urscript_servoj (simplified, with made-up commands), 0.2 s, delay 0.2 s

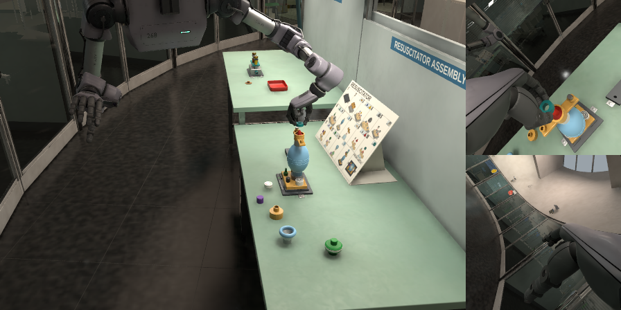R joints -20 14 135 -23 -35 16, 450 -343 472, 69 -31 -65, 71 12 69, 96, tips 15 -12 123, 26 105 124, 5 106 125, -16 106 122, -40 102 103. L joints -13 60 108 93 -98 -108, 272 438 287, 0 0 -100, 58 82 0, 23, tips 15 -26 124, 22 -64 126, 5 -64 125, -12 -42 56, -28 -40 51. Torso joints 645. Base. Camera 1561 -400 916, -82 35 -45, 40 91 -2
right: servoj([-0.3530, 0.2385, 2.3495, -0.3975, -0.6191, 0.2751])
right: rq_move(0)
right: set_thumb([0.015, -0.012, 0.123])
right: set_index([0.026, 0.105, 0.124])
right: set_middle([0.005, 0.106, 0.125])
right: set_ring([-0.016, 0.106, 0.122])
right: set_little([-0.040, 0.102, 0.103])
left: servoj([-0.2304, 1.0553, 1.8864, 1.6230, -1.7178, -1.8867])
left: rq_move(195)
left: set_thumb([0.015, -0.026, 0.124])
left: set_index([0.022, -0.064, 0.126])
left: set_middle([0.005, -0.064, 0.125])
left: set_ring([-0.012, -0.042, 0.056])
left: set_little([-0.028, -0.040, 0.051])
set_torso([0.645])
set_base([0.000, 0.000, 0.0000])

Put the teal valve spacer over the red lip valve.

right: servoj([-0.3531, 0.2399, 2.3495, -0.3983, -0.6194, 0.2769])
left: servoj([-0.2217, 1.0247, 1.8710, 1.5950, -1.7344, -1.8972])
left: rq_move(234)
left: set_thumb([0.017, -0.039, 0.121])
left: set_index([0.021, -0.055, 0.124])
left: set_middle([0.005, -0.059, 0.123])
left: set_little([-0.027, -0.040, 0.052])
